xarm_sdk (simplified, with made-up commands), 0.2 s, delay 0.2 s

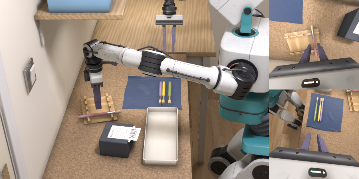R 445 -248 121, -12 41 -91, 96 27 0, 28. L 615 220 77, 0 0 -100, -51 86 0, 30. Base. Camera -98 1606 1133, 31 -78 -54, -94 -34 -4
right.set_servo_cartesian([445.1, -248.3, 120.9, 180.0, -25.1, 105.9])
right.set_gripper_position(188)
left.set_servo_cartesian([614.7, 220.2, 77.1, 179.8, 0.1, -149.3])
left.set_gripper_position(197)
base.move(0.0, 0.0, 0.0)

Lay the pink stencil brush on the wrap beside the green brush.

right.set_servo_cartesian([445.2, -248.3, 120.9, 180.0, -25.1, 105.9])
left.set_servo_cartesian([614.7, 221.3, 51.0, 179.9, 0.0, -149.3])
base.move(-0.2, 0.0, 0.0)
